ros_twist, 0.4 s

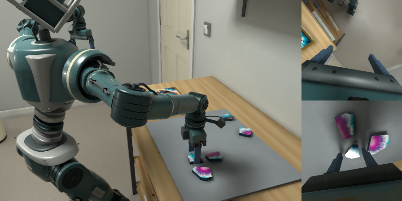R 217 -523 35, 0 0 -100, -69 -73 0, 59. L 354 254 258, 0 0 -100, -23 97 0, 110. Base. Camera -420 -891 619, 67 59 -45, 65 -76 -4

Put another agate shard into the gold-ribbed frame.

right_twist: {linear: {x: 0.000, y: 0.000, z: -0.011}, angular: {x: 0.00, y: 0.00, z: 0.00}}
right_gripper: {position: 0.059}
left_twist: {linear: {x: 0.000, y: 0.000, z: 0.000}, angular: {x: 0.00, y: 0.00, z: 0.00}}
left_gripper: {position: 0.110}
cmd_vel: {linear: {x: 0.000, y: 0.000}, angular: {z: 0.000}}
